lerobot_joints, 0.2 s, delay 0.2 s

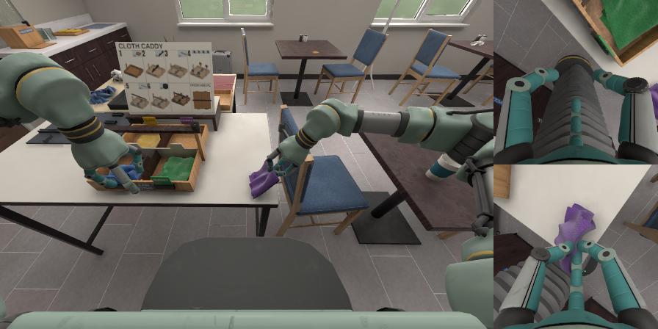R joints 94 42 -101 110 -98 66 -40, 478 -94 89, 4 45 -89, -8 -89 -45, 2, tips 0 -11 147, 9 5 149, -4 5 146. L joints 114 66 -99 128 -113 115 8, 364 309 184, 0 0 -100, 96 -27 0, 61, tips 0 38 146, 33 -19 146, -33 -19 146. Torso joints 353. Base. Head 0 48. Camera 104 1 536, 67 0 -75, 0 -100 0
{"right_j1.pos": 94.4, "right_j2.pos": 42.4, "right_j3.pos": -100.8, "right_j4.pos": 109.7, "right_j5.pos": -98.2, "right_j6.pos": 66.1, "right_j7.pos": -39.8, "right_grip.pos": 2, "right_thumb_x.pos": 0.0, "right_thumb_y.pos": -10.9, "right_thumb_z.pos": 147.4, "right_index_x.pos": 9.5, "right_index_y.pos": 4.7, "right_index_z.pos": 148.8, "right_middle_x.pos": -4.3, "right_middle_y.pos": 4.6, "right_middle_z.pos": 145.8, "left_j1.pos": 114.2, "left_j2.pos": 65.9, "left_j3.pos": -99.5, "left_j4.pos": 127.9, "left_j5.pos": -112.9, "left_j6.pos": 115.4, "left_j7.pos": 8.0, "left_grip.pos": 43, "left_thumb_x.pos": 0.0, "left_thumb_y.pos": 38.4, "left_thumb_z.pos": 146.3, "left_index_x.pos": 33.3, "left_index_y.pos": -18.8, "left_index_z.pos": 146.1, "left_middle_x.pos": -33.1, "left_middle_y.pos": -18.7, "left_middle_z.pos": 146.4, "t1.pos": 353.0, "forward.pos": 0.0, "left.pos": 0.0, "turn_left.pos": 0.0, "pan.pos": 0.0, "tilt.pos": 48.0}

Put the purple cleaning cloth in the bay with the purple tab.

{"right_j1.pos": 102.9, "right_j2.pos": 32.4, "right_j3.pos": -102.0, "right_j4.pos": 106.2, "right_j5.pos": -97.8, "right_j6.pos": 76.8, "right_j7.pos": -37.8, "right_grip.pos": 18, "right_thumb_x.pos": 0.0, "right_thumb_y.pos": 13.1, "right_thumb_z.pos": 132.8, "right_index_x.pos": -21.8, "right_index_y.pos": -12.2, "right_index_z.pos": 123.8, "right_middle_x.pos": 20.4, "right_middle_y.pos": -11.7, "right_middle_z.pos": 124.9, "left_j1.pos": 114.2, "left_j2.pos": 65.9, "left_j3.pos": -99.5, "left_j4.pos": 128.0, "left_j5.pos": -112.9, "left_j6.pos": 115.4, "left_j7.pos": 8.0, "left_grip.pos": 43, "left_thumb_x.pos": 0.0, "left_thumb_y.pos": 39.0, "left_thumb_z.pos": 146.8, "left_index_x.pos": 33.5, "left_index_y.pos": -18.8, "left_index_z.pos": 146.1, "left_middle_x.pos": -33.0, "left_middle_y.pos": -18.5, "left_middle_z.pos": 146.4, "t1.pos": 353.0, "forward.pos": 0.0, "left.pos": 0.0, "turn_left.pos": 0.0, "pan.pos": -0.1, "tilt.pos": 48.0}
